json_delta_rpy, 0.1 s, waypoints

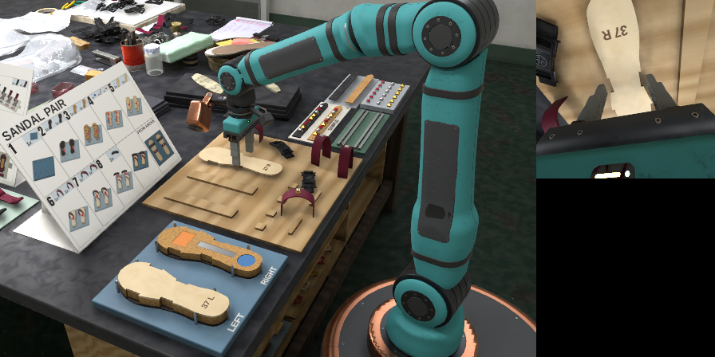R 603 -125 40, 0 0 -100, 1 100 0, 64. Camera -9 988 805, 36 -75 -55, -90 -43 -1

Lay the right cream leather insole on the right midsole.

{"arm": {"position": {"x": 0.4, "y": 0.0, "z": -8.7}, "rotation": {"roll": 0.2, "pitch": 0.3, "yaw": 0.1}}}
